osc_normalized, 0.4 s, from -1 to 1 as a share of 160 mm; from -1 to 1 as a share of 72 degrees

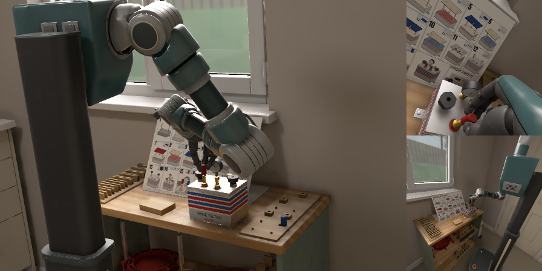R 411 -105 178, 1 2 -100, 90 -43 0, 8, tips 15 34 125, 24 57 126, 6 58 125, -10 42 58, -22 41 53. Base. Camera -971 -699 701, 89 38 -27, 37 -93 -7

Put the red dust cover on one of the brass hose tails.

[0.000, 0.006, -0.058, 0.003, -0.006, -0.001, 1.00, 0.000, 0.000, 0.000, 0.006, 0.005, 0.003, -0.005, 0.005, 0.008, 0.000, 0.000, 0.000, 0.001, -0.005, 0.006, 0.000, 0.000, 0.000]
